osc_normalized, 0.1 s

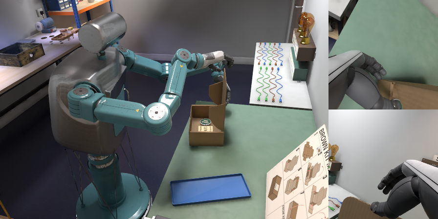R 640 62 1092, 45 51 -73, 85 -1 52, 29, tips 15 25 124, 21 69 125, 4 69 125. L 637 184 859, -27 -90 -33, -65 -8 76, 60, tips 15 -9 124, 21 -84 125, 4 -84 125. Base. Camera 569 -1071 1582, -16 84 -52, 99 13 -8

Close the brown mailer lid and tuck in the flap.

[0.003, 0.028, -0.027, -0.008, -0.009, 0.002, 0.38, 0.000, 0.000, 0.000, 0.000, 0.000, 0.000, 0.000, 0.000, 0.000, 0.000, 0.000, 0.000, 0.000, 0.000, 0.000, -0.25, 0.000, 0.000, 0.000, 0.000, 0.000, 0.000, 0.000, 0.000, 0.000, 0.000, 0.000, 0.000]
